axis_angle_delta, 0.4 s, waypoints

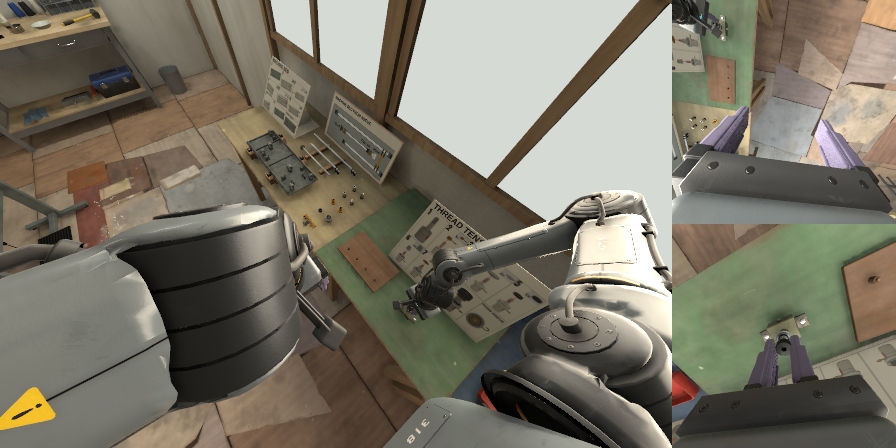R 172 -334 81, 0 0 -100, 97 -24 0, 21. L 319 -31 490, 0 0 -100, 0 100 0, 94. Base. Camera 214 -40 880, 41 -30 -86, -60 -80 0

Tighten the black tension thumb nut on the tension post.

right position: 0.0 0.0 0.0; rotation: 0.00 0.00 -1.00 50.9; gripper: 1.5
base: 0.0 0.0 0.0
